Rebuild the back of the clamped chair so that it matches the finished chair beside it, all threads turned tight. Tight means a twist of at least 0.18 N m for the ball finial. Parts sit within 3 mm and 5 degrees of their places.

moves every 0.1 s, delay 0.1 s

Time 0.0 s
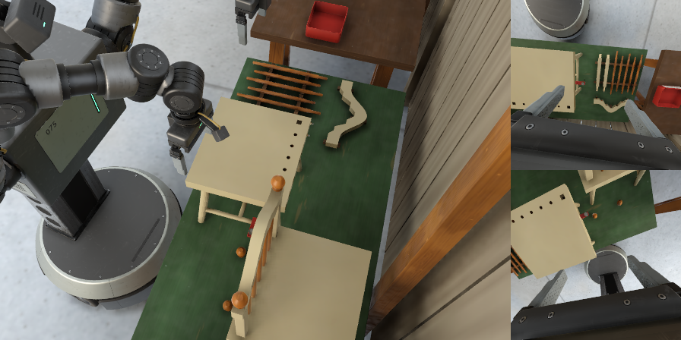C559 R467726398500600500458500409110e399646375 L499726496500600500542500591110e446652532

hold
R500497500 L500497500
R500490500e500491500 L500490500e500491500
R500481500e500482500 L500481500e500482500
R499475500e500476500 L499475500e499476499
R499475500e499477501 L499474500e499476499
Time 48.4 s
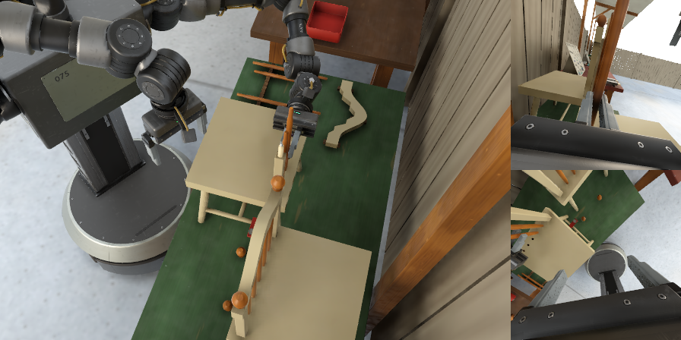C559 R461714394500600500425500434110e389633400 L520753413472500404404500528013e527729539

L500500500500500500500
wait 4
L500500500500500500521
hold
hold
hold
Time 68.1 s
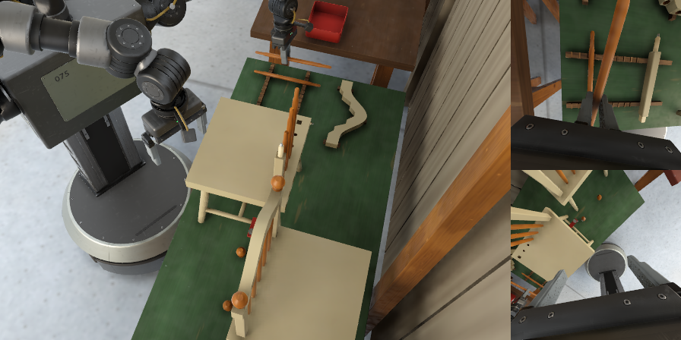C559 R461714394500600500425500434110e389633400 L529815551510597478454485412013e498692575

L501455456484512492500
L500456457484512492500
L501456457485513492500
L501455456484513492500
L500455457484512492500
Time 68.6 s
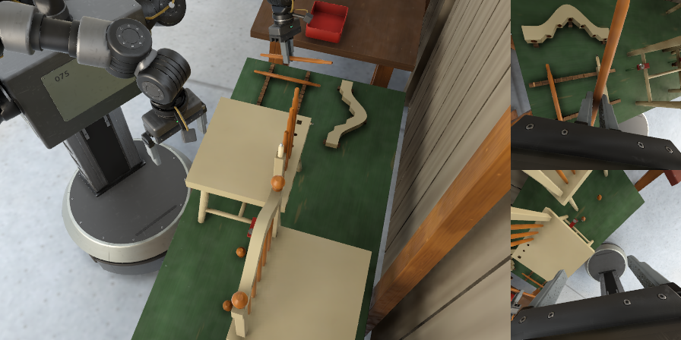C559 R461714394500600500425500434110e389633400 L530793530515586451434472430013e488680578

L499455457484512492500e483495507
L499455458485512492500e485498507
L499455458485512492500
L499455457485512492500
L499456457485512492500
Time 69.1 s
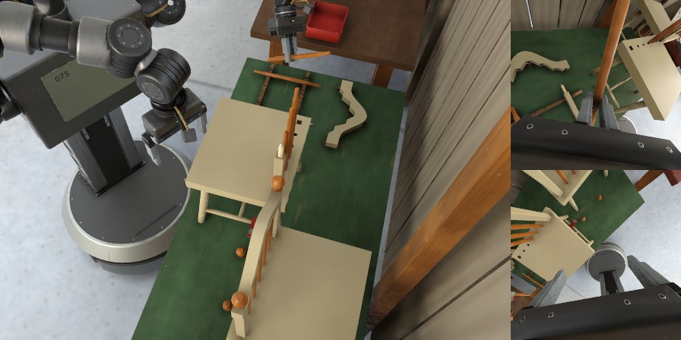C559 R461714394500600500425500434110e389633400 L529771509514568428418467453013e480677581

L499457454484513492500
L498460453484513492500
L498465451485512492500
L498469449485512492500
L498472446484512492500
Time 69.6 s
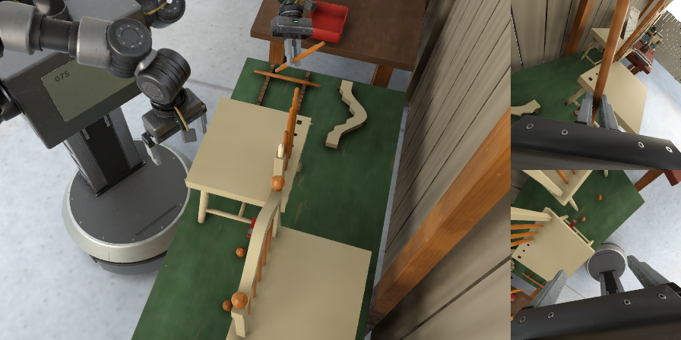C559 R461714394500600500425500434110e389633400 L528751485504546411406471481013e482681582

L498476445485512492500
L498481444485511492500
L498485444485511492500
L497489442484512492500
L497493442485512492500
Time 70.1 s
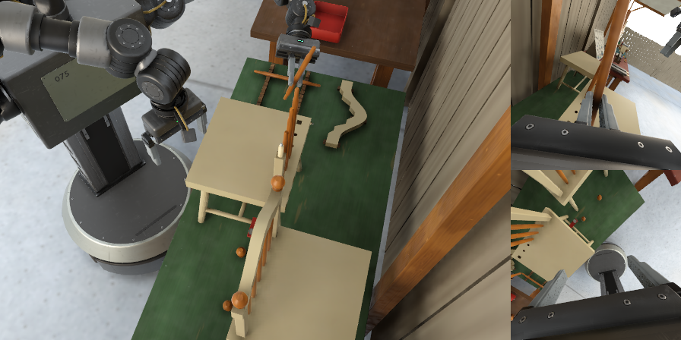C559 R461714394500600500425500434110e389633400 L527741458489522403402483507013e499697576

L497498444485512492500
L497502448486511492500
L497508462489508494500
L498513477493505496500
L499511490
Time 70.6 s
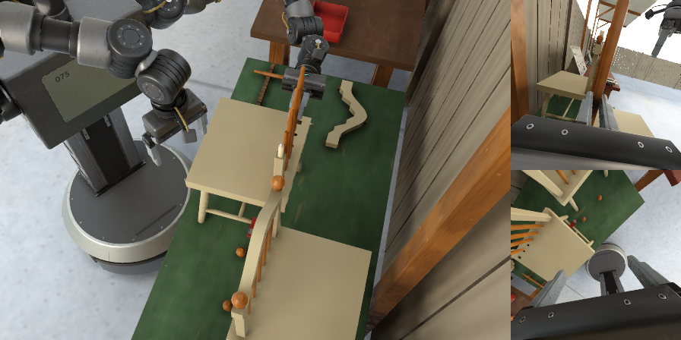C559 R461714393500600500425500434110e389633400 L526742433473502404404498527013e517719559

hold
L499500500500500500500
hold
hold
L500501500
L500504501
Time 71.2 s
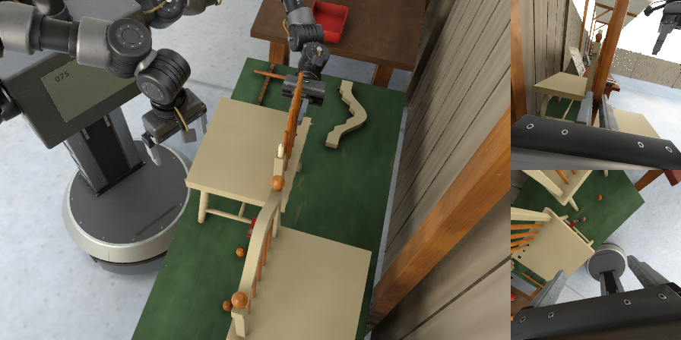C559 R461714394500600500425500434110e389633400 L526744432472501404404500528013e519722556

L500505501
L500506501
L499506500499500500500
L499506500
L500506500
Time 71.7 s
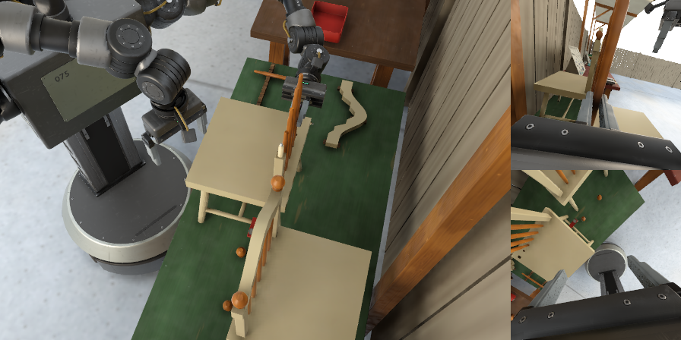C559 R461714394500600500425500434110e389633400 L526747432472500404404500528013e519723555

L500506500
L500506500
L500506500
L500506500
L500506500
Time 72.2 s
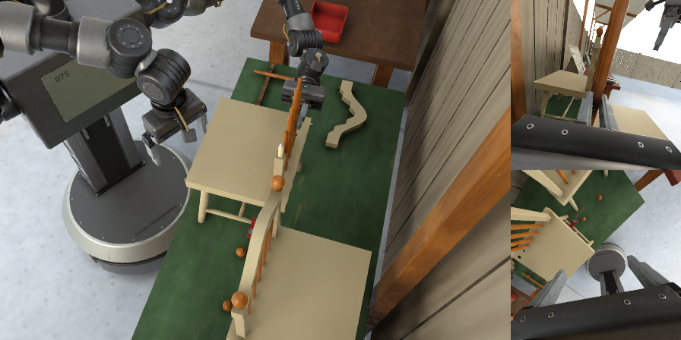C559 R461714394500600500425500434110e389633400 L526750432472500404404500528013e519724555

L500506500
L499506500
L499506499
L500505499
L500503500
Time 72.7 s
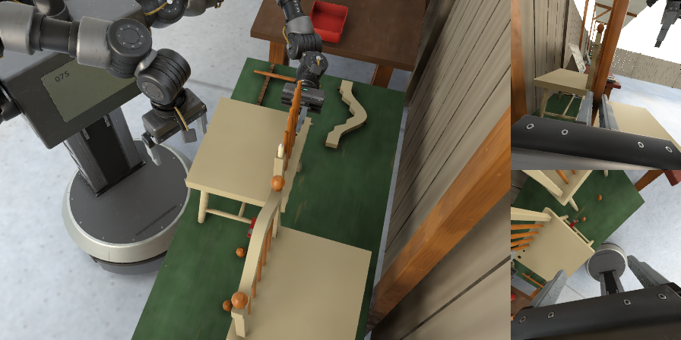C559 R461714394500600500425500434110e389633400 L526753432472500404404500528013e519726554

L500500500
hold
hold
hold
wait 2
L500500500500500500521
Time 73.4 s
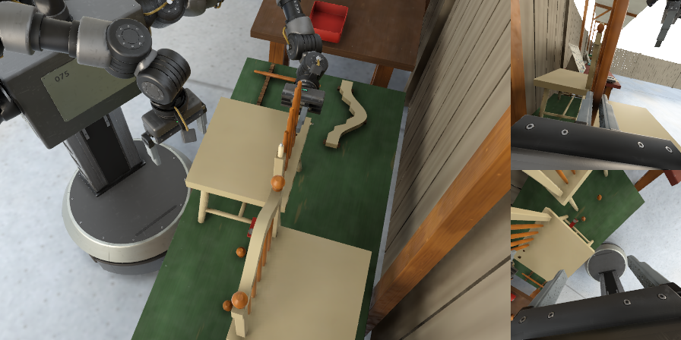C559 R461714394500600500425500434110e389633400 L526753432472500404404500528013e519726554

hold
hold
hold
hold
hold
L501500503501500500500
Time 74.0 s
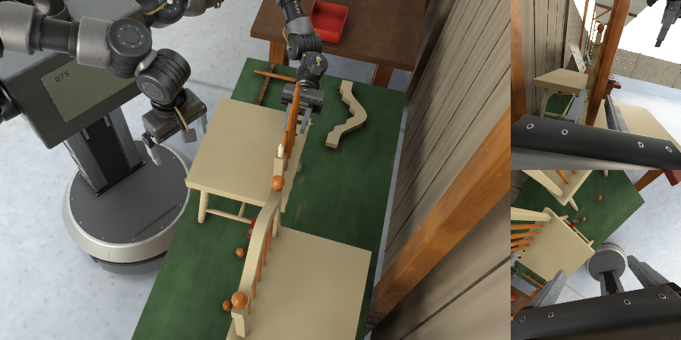C559 R461714394500600500425500434110e389633400 L526753432472500404404500528034e519726554

L505500517
L509502533503498502500
L510506542507494504500
L509511542512490507500
L507517540514488508500
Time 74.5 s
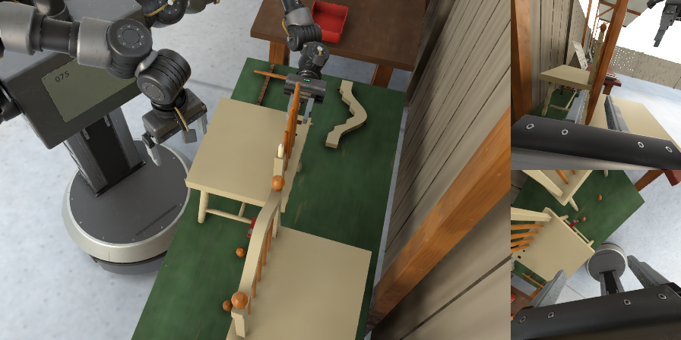C559 R461714394500600500425500434110e389633400 L529754443475504403403496525034e516719561

L505521540515488508500
L503524539515488508500
L501526539515488508500
L501527539515488508500
L501526540516488508500
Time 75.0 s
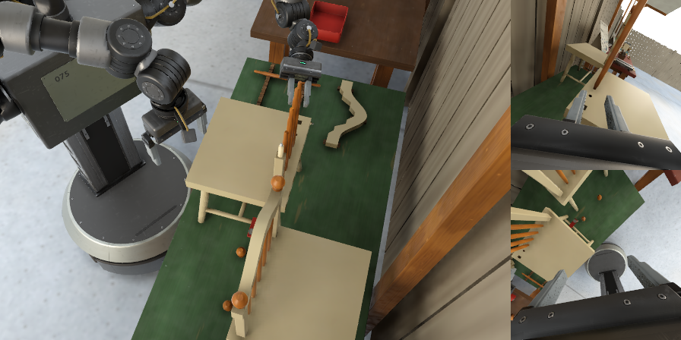C559 R461714394500600500425500434110e389633400 L531764463493526404402479501034e507703570

L501526539516489509500
L500526540515488508500
L500527540515488508500
L500526541515488508500e489485504
L500526540515488508500
